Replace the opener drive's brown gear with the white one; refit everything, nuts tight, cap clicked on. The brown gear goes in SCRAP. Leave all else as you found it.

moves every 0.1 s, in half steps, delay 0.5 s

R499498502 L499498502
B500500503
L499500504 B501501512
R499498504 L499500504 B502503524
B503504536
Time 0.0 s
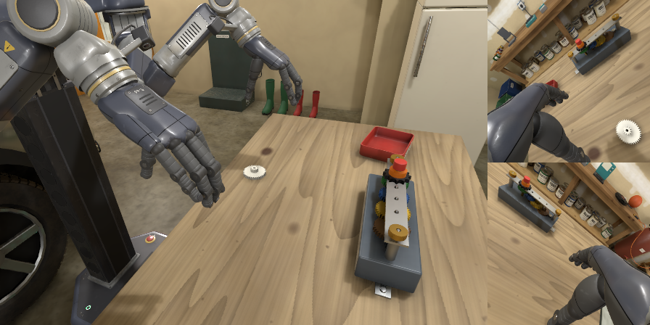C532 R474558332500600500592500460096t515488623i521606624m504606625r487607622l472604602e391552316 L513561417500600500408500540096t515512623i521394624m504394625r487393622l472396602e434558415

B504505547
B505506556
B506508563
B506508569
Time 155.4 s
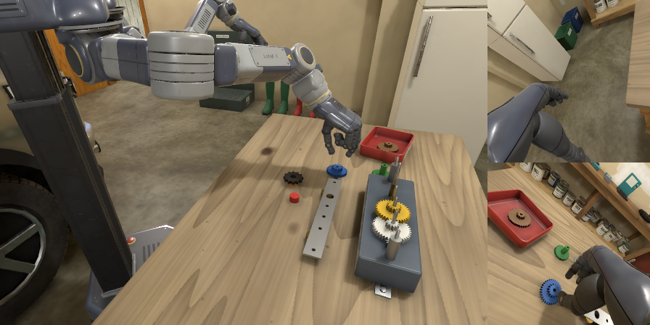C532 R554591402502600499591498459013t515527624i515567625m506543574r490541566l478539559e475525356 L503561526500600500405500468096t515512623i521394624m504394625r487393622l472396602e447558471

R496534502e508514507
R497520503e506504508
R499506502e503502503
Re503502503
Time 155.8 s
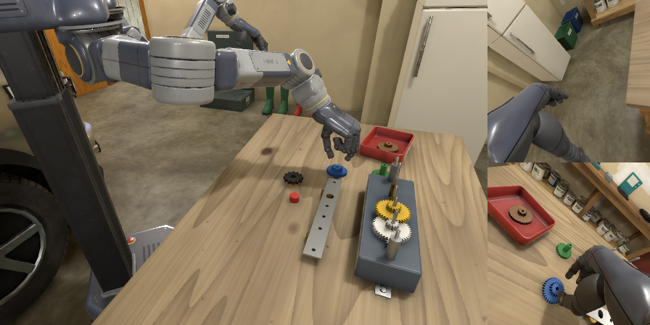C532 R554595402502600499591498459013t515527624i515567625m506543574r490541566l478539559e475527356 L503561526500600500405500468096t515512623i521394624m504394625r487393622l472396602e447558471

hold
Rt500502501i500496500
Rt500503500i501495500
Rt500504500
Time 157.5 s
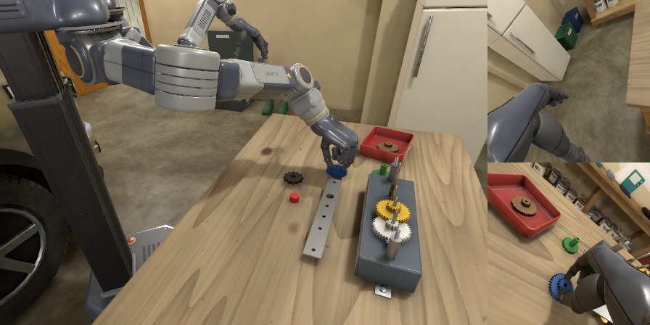C532 R554602402502600499591498459008t515530624i516563625m506543570r490541562l479540556e476530357 L503561526500600500405500468096t515512623i521394624m504394625r487393622l472396602e447558472

R500442500m500500497r500501498l500501498
R497420500
R497406497e494452500
R501400490m500501499r500501499l500500499
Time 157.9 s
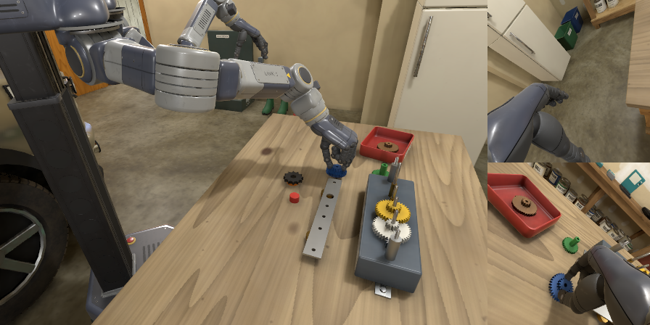C532 R553602402502600499591498459008t515530624i515563626m506544567r490541559l478540554e476530357 L503561526500600500405500468096t515512623i521394624m504394625r487393622l472396602e447558472

R504406471
R509418450e479490482
R513440427e476506476
R518462412e473504476
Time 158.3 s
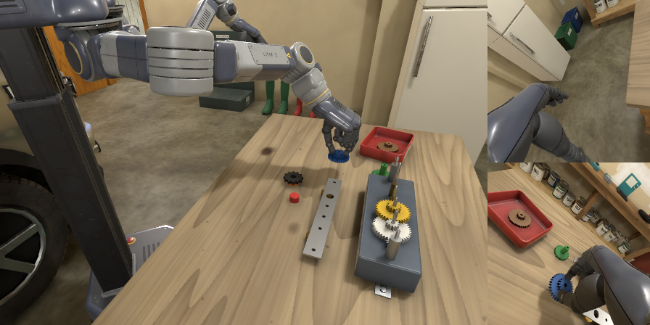C532 R553588402502600499591497459008t515530624i515563626m507544564r490542557l478542552e475524356 L503561526500600500405500468096t515512623i521394624m504394625r487393622l472396602e446558471

R519476408
R519480405
R517484404
R517488404e489504491
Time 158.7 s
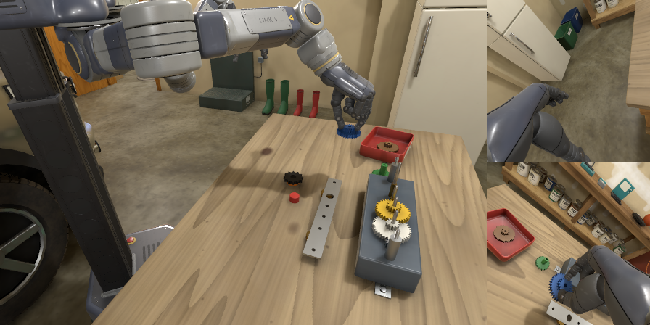C532 R556569394502600499591497459009t515530624i515563626m507544563r490542556l478542551e470516354 L503561527500600500405500468096t515512623i521394624m504394625r487393622l472396602e446558471

R516502411
R516514424498500499500
R508526454
R502528483
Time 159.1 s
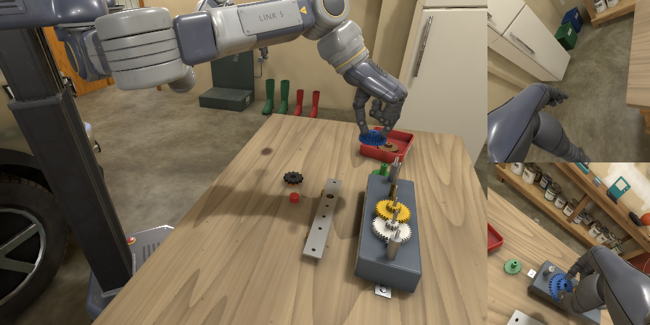C532 R560565373502600499591498459009t515530624i515563626m507545563r490542556l478542551e464517348 L503561526500600500405500468096t515512623i521394624m504394625r487393622l472396602e446558471

R498516499
hold
hold
hold
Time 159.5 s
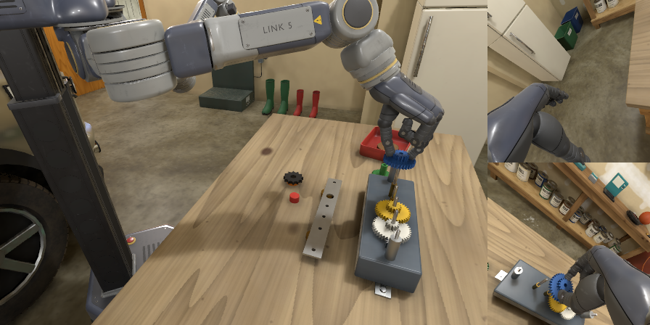C532 R564566355502600499591498459009t515530624i515563626m507545563r490542556l478542551e462520346 L503561526500600500405500468096t515512623i521394624m504394625r487393622l472396602e446558471

R497506500
R496514502
R497520503501500498500t500509498r500501499
R497520503
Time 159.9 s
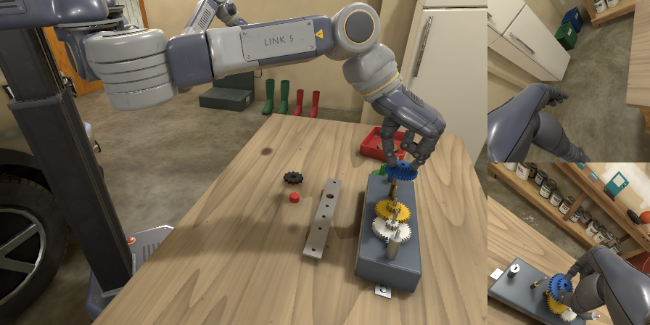C532 R565570354502600499591498459009t515530624i515563626m507545563r490542556l478542551e462523346 L503561527500600500405500468096t515512623i521394624m504394625r487393622l472396602e447558471

R496518502e500506500
R497514500e502502501
R497512500501500498500
R496516502
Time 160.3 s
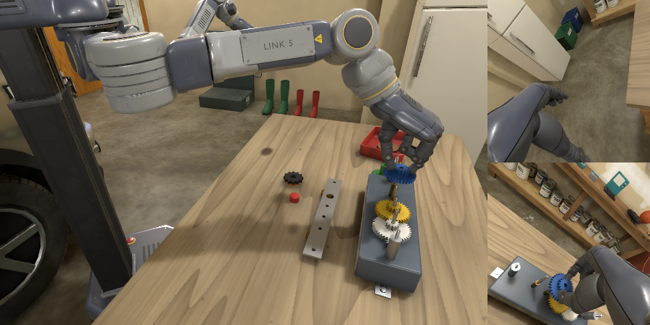C532 R564572354502600499591497459009t515530624i515563626m507545563r490542556l478542551e462524346 L503561526500600500405500468096t515512623i521394624m504394625r487393622l472396602e446558471

R496524502
R497530503
R499526502
R499516502
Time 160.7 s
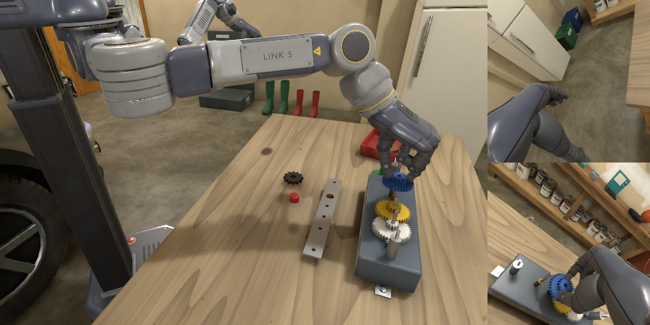C532 R565576354503600500591497459009t515530624i515563626m507545563r490543556l478542551e461525345 L503561526500600500405500468096t515512623i521394624m504394625r487393622l472396602e446558471

R497506503
hold
hold
Rt500506498i501493498
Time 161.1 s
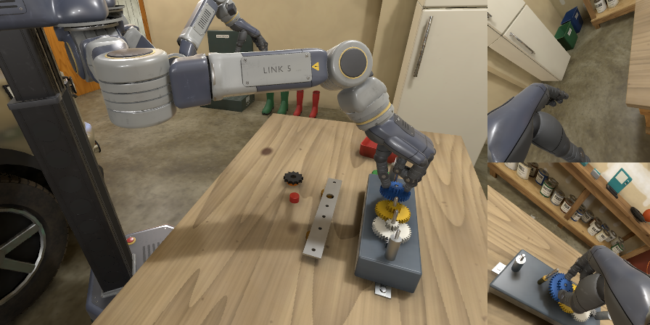C532 R564582354503600500591497459009t515530624i515563626m507545563r490543556l478542551e461528345 L503561526500600500405500468096t515512623i521394624m504394625r487393622l472396602e446558471

Rt500502499i500498499
Rt500499500i500501500
Rt500498500i500502500
Rt500497500i500503500
hold
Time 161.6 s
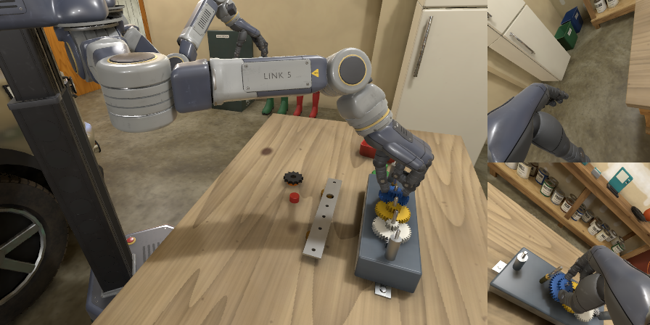C532 R565584354503600500591497459009t515530624i515563626m507545563r490543556l478542551e461530345 L503561526500600500405500468096t515512623i521394624m504394625r487393622l472396602e447558471

Ri500502500m500500501r500499501l500500501
Rm500499505r500498504l501499504
Rt501500500m500500506l500499503
R497496500m500499508r500498506l501498505
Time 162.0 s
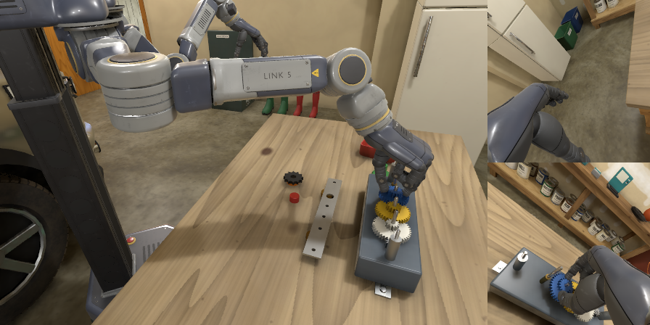C532 R565584354503600500591497459011t514528624i515565626m507545563r490543556l478542551e461530345 L503561526500600500405500468096t515512623i521394624m504394625r487393622l472396602e446558471

R497492500r500500504l500500503
R497480500i500499500m500500505r500500503l500500503
R496466502r500500502l500500502
R496442505r500500502e503470503
R499426510500498500500i500498499r500499503l501499502e508458507
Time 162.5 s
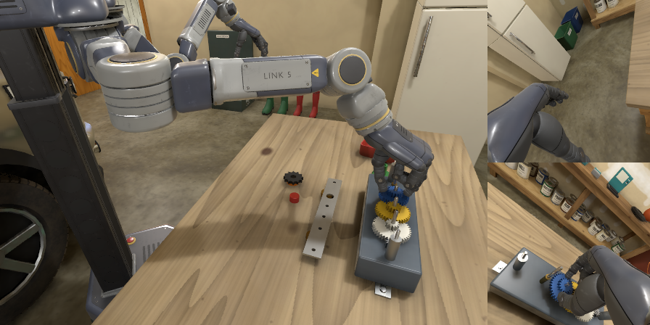C532 R565584354503600500591497459014t514527624i515567626m507544567r490541559l478541554e461530345 L503561526500600500405500468096t515512623i521394624m504394625r487393622l472396602e446558471

R508440531498490499500t500504500i500494499r500500501
R518468553500480500500t500502500i500499500r500500502
R526496573499472502500t500503499i500497499r499500500
R529516589499468502500t500499500i500502500r500500501
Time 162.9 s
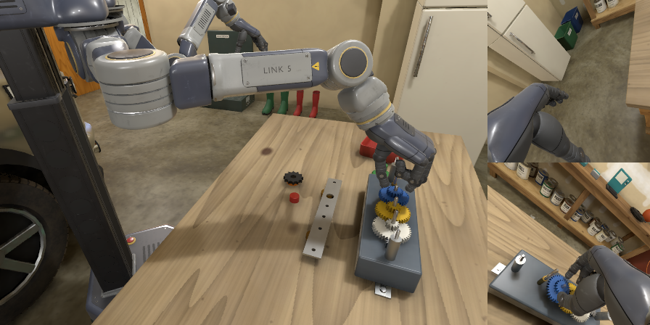C532 R565580354503600500591497459014t515527624i515567626m507543573r490541563l478540557e461528345 L503561526500600500405500468096t515512623i521394624m504394625r487393622l472396602e446558471

R531524596499466502500e541520533
R532524594500466500500e542520537
R529524589498466499500e542520540
R525526578498466499500e537524537
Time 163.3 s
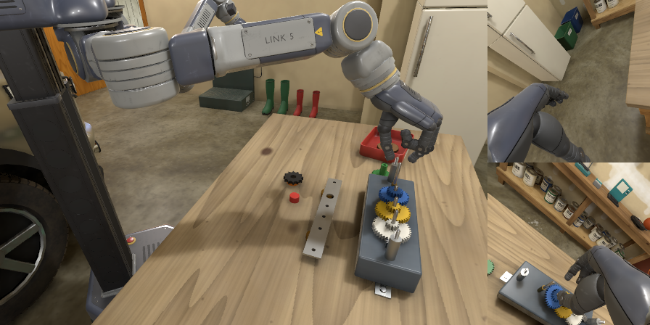C532 R567568360504600500594497466010t515529624i515563625m507544574r490540565l479539559e464522347 L503561527500600500405500468096t515512623i521394624m504394625r487393622l472396602e447558471

R518536561500476500500e528530532
R513548546500486500500e522526527
R506548527e511524518
R501534511
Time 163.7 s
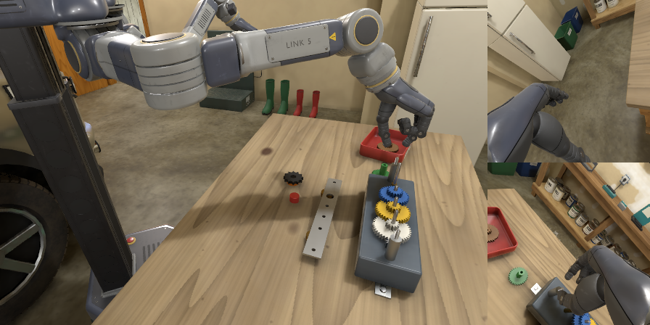C532 R574573380502600500600498491011t515528624i515565625m507544574r490540566l479539559e472526354 L503561526500600500405500468096t515512623i521394624m504394625r487393622l472396602e446558471

R499516504
hold
hold
R497496500
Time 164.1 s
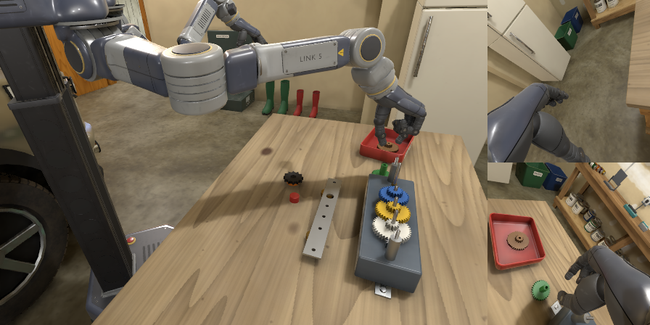C532 R579582394502600500600498510011t515528624i515565625m507544574r490540566l479539559e479531361 L503561526500600500405500468096t515512623i521394624m504394625r487393622l472396602e446558471

hold
hold
R497508500
R497520500
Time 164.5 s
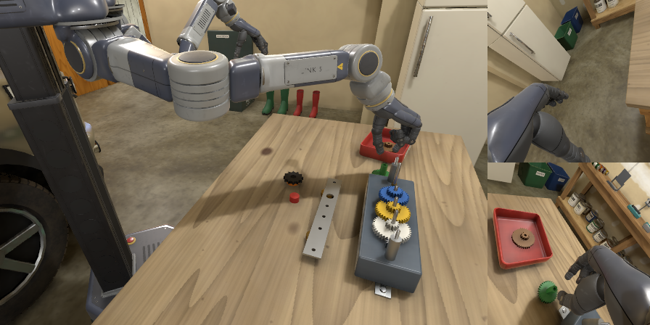C532 R579587395502600500599498510011t515528624i515565625m507544574r490540566l479539559e479534362 L503561526500600500405500468096t515512623i521394624m504394625r487393622l472396602e446558471

R496534502
R496542502
R497542500
R499536502
R497526503
R496516502
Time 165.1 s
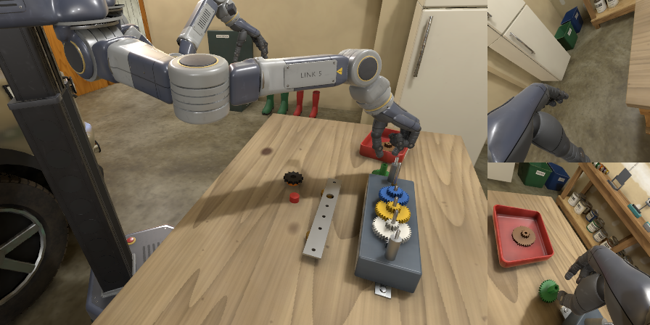C532 R579590395502600500599498510011t515528624i515565625m507544574r490540566l479539559e479535362 L503561526500600500405500468096t515512623i521394624m504394625r487393622l472396602e446558471

hold
hold
Rt500504500i500498500
Ri500497500
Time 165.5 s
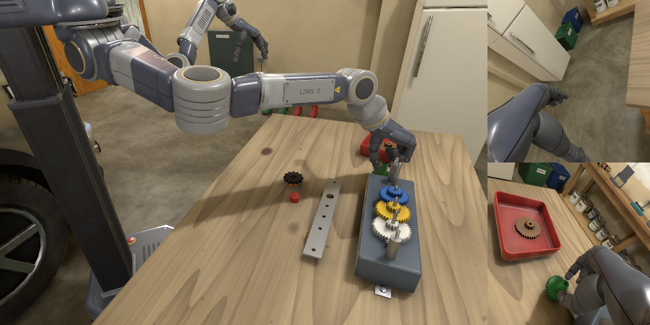C532 R579599395502600500599498510011t515528624i515565625m507544574r490540566l479539559e479540363 L503561526500600500405500468096t515512623i521394624m504394625r487393622l472396602e446558471

Rt500504500
Rt500504500i500497500
Ri500497500
Rt500503500i500497500
Rt500504500i500496500
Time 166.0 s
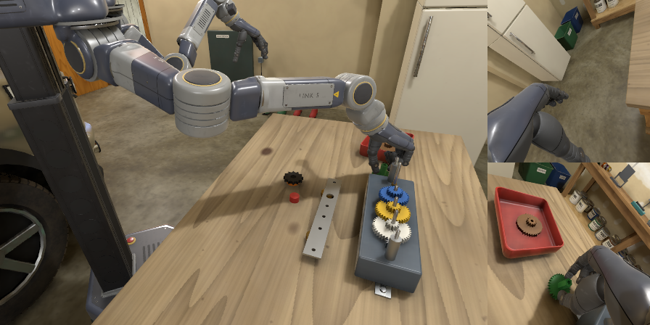C532 R579600395502600500599498510009t515530624i515564625m507544574r490540566l479539559e479542363 L503561526500600500405500468096t515512623i521394624m504394625r487393622l472396602e446558471

Rt500501500i500499500
Rt500505498i501495498m500500499r500500499
Rt501510496i502490496m500500497r500500497l500500497
Rt501513495i502487495l501500497
Rm500500497r500500497
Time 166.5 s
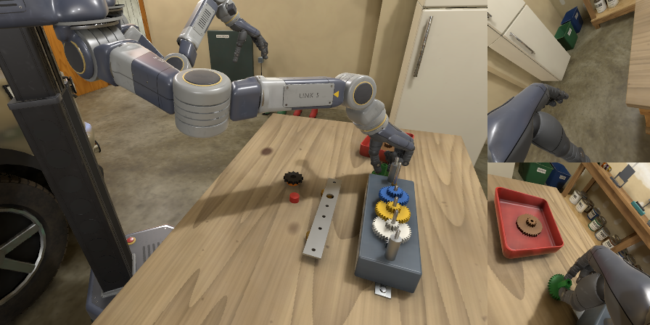C532 R579600395502600500599498510003t515534624i516560625m507544574r490540566l479539559e479542363 L503561526500600500405500468096t515512623i521394624m504394625r487393622l472396602e446558471

Rm500500497r500500497l501501498
Rm500500497l500500498
Rm500500497r500500497l500500498
R499496502m500500497r500500497l500500498
R499484502e504486501
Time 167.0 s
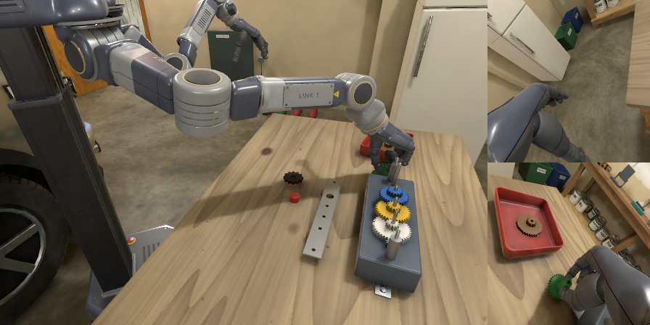C532 R579600395502600500599498510001t515536624i516559625m507544572r490540564l479539557e479542363 L503561526500600500405500468096t515512623i521394624m504394625r487393622l472396602e446558471

R496464502m500500497r499501497l500501498
R496434499
R494410498m500500497
R492400485m500501498r500501499l500501499
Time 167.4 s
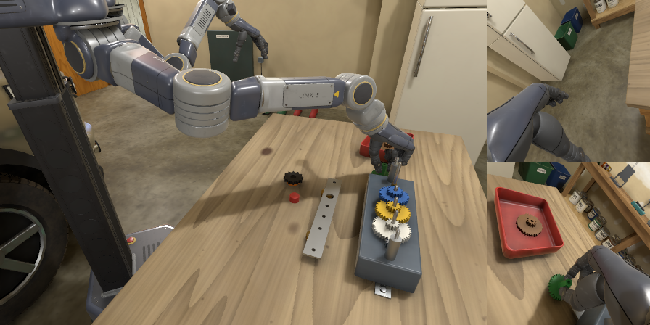C532 R579600395502600500599498510001t515536623i516559625m507544568r491540561l479539555e479542363 L503561526500600500405500468096t515512623i521394624m504394625r487393622l472396602e446558471

R487400470e490452484
R478410449e477460475
R471422430t502512496r500501499l500501499e471468469
R466438417e464476466
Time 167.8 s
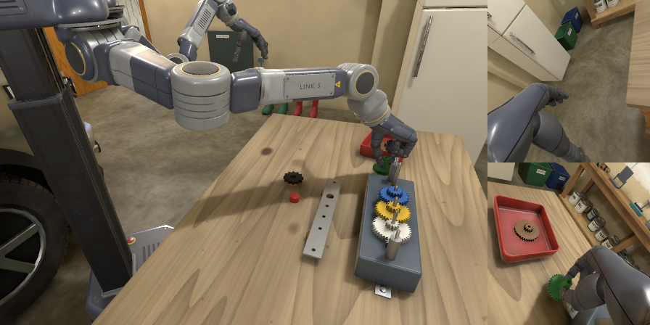C532 R579593395502600500599498510001t515536623i516559625m507544565r490541558l479540552e479537362 L503561526500600500405500468096t515512623i521394624m504394625r487393622l472396602e447558471

R465452412e464488469
R465468412e462500470
R467484419e469502475
R478506449e479512484
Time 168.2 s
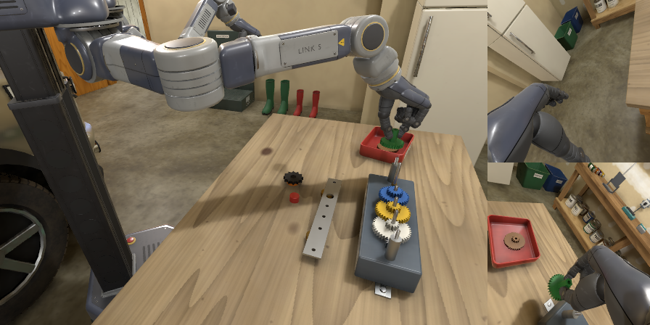C532 R577572388502600500599498510001t515536623i516559625m507545563r490542557l478541551e476528358 L503561527500600500405500468096t515512623i521394624m504394625r487393622l472396602e446558471

R489524480e492516493
R497520497
R497506500500500500500
hold
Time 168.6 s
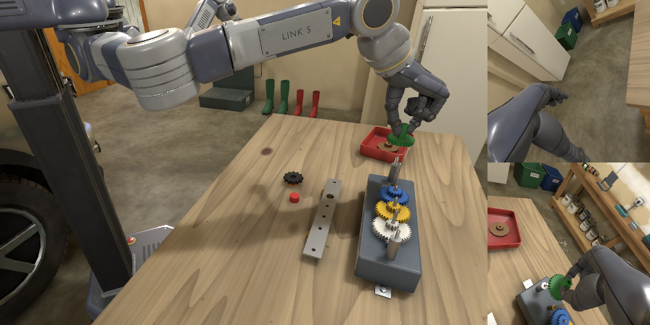C532 R570562369502600500599498510001t516536624i516559625m507545563r490542556l478542551e467525350 L503561526500600500405500468096t515512623i521394624m504394625r487393622l472396602e447558471

hold
R497506500500500497500
R497514500500500494500
R497516500
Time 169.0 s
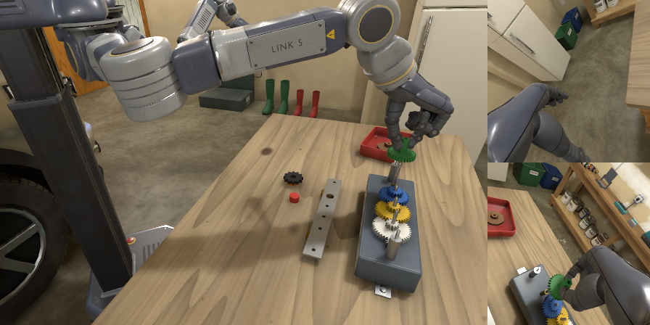C532 R568565362502600500599498510001t516536624i516559625m507545563r490542556l478542551e464527347 L503561526500600500405500468096t515512623i521394624m504394625r487393622l472396602e447558472

R499514502
R497522503
R497534503
R497540500
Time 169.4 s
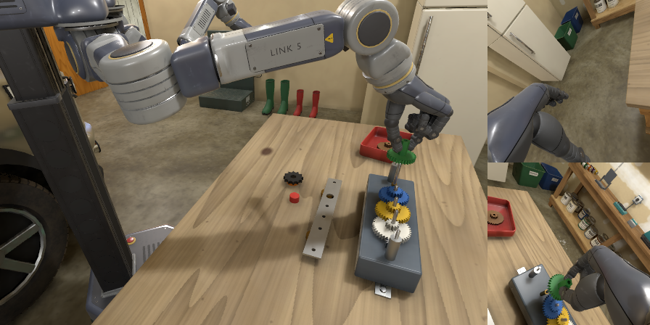C532 R568566362503600500599497510001t516536624i516559625m507545563r490542556l478542551e464527347 L503561526500600500405500468096t515512623i521394624m504394625r487393622l472396602e446558471

R497542500e499522502
R496532502e502512501
R496518502
R496506502
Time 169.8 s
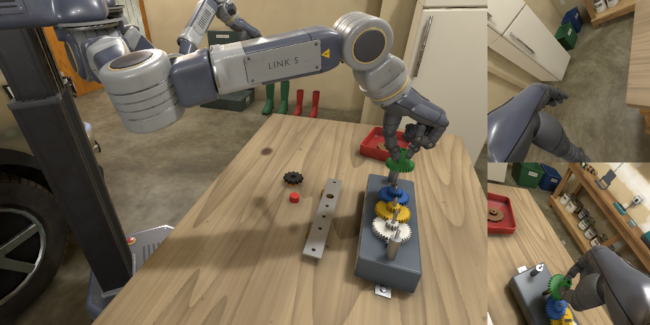C532 R568571362504600500599496510001t516536624i516559625m507545563r490542556l478542551e463530346 L503561526500600500405500468096t515512623i521394624m504394625r487393622l472396602e446558471

hold
hold
Rt501509497i502491497
Rt500503499i500497499
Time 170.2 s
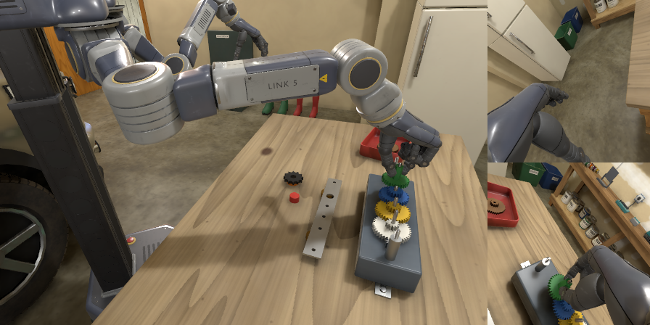C532 R568580362504600500599496510001t516536623i516559625m507545563r490542556l478542551e462534346 L503561526500600500405500468096t515512623i521394624m504394625r487393622l472396602e446558471

Rt500499500i500501500
Rt500498500i499502500
Rt500497500i500503500
Rt500496500i500504500
Rt500493500i500506500m500498503r500500503l500498504
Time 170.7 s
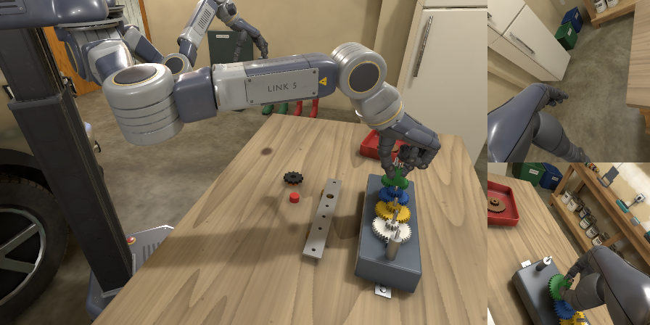C532 R568580362504600500599496510001t516536623i516559625m507545563r490542556l478542551e462535346 L503561526500600500405500468096t515512623i521394624m504394625r487393622l472396602e446558471

Rt500493500m500499503r500499504l500499503
Rt500495501m499499508r500498507l501498506
Rt500497501m499499507r500500504l500500503
Rm500500503r500500504l500500503
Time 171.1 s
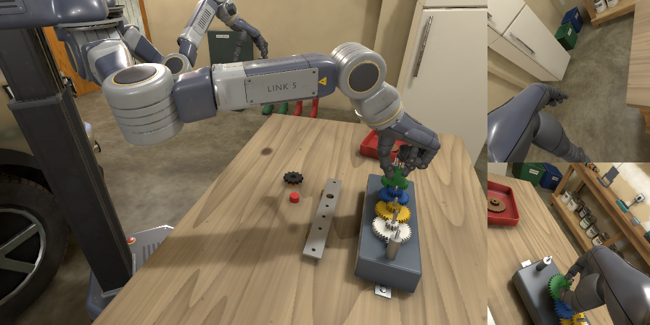C532 R568580362504600500599496510005t515534624i515562625m507545563r490542556l478542551e462535346 L503561526500600500405500468096t515512623i521394624m504394625r487393622l472396602e446558471

Rm500500502r500500502l500500502
R499494502m500500502r500500502
R499482502m500500502r500500502
R497470503m500500502r500500502l501500501
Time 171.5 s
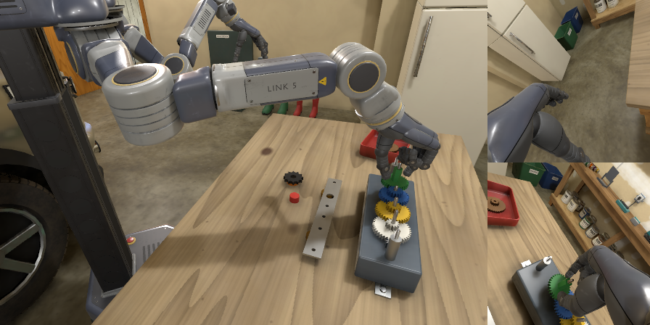C532 R568580362504600500599496510015t515526624i515568625m506543569r490541561l478540555e462535346 L503561526500600500405500468096t515512623i521394624m504394625r487393622l472396602e446558471

R496464502m500501502r500499501
R496466502r500499501
R496478502l500499501
hold
